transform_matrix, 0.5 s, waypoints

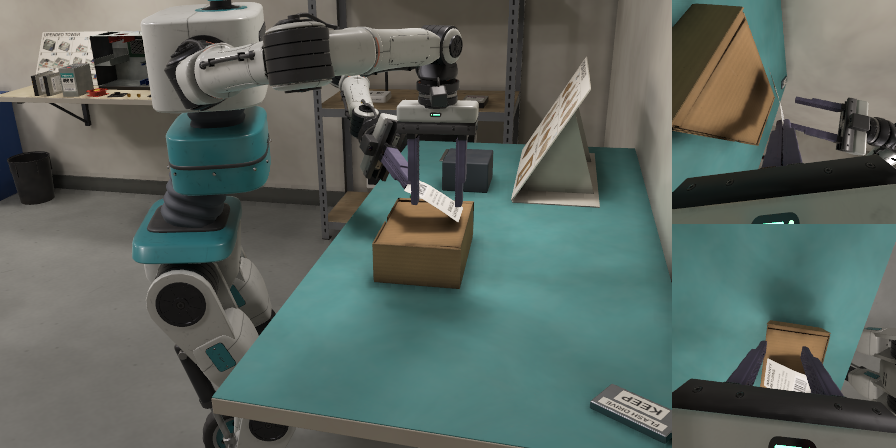R 440 -291 959, 0 0 -100, -95 31 0, 64. L 408 -179 951, 24 -94 -23, 37 -13 92, 0. Base. Camera 233 -1423 1379, 2 93 -38, 100 -5 -5
right matrix: -0.310 -0.951 -0.002 0.440 -0.951 0.310 -0.002 -0.291 0.003 0.001 -1.000 0.959; gripper: 0.064
left matrix: 0.898 0.369 0.240 0.408 0.305 -0.127 -0.944 -0.179 -0.317 0.921 -0.227 0.951; gripper: 0.000
base: 0.000 0.000 0.000

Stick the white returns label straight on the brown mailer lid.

right matrix: -0.312 -0.950 0.004 0.471 -0.950 0.312 0.001 -0.210 -0.002 -0.003 -1.000 0.923; gripper: 0.009
left matrix: 0.895 0.370 0.249 0.392 0.310 -0.116 -0.944 -0.171 -0.321 0.922 -0.219 0.905
